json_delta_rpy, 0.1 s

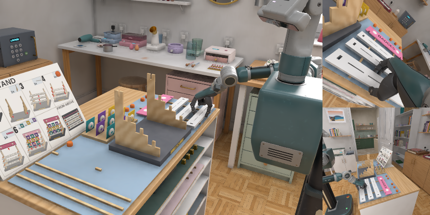R 421 -388 31, -1 0 -100, 100 0 -1, 38, tips 15 21 124, 24 74 125, 6 74 125, -10 40 61, -21 40 55. Base. Camera 3 860 624, 41 -82 -40, -88 -46 4

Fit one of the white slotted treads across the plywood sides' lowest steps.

{"arm": {"grip": 0.24, "index": {"index_x": -0.1, "index_y": 1.1, "index_z": 0.0}, "middle": {"middle_x": -0.3, "middle_y": 1.1, "middle_z": 0.3}, "ring": {"ring_x": 0.1, "ring_y": 1.0, "ring_z": -1.4}}}
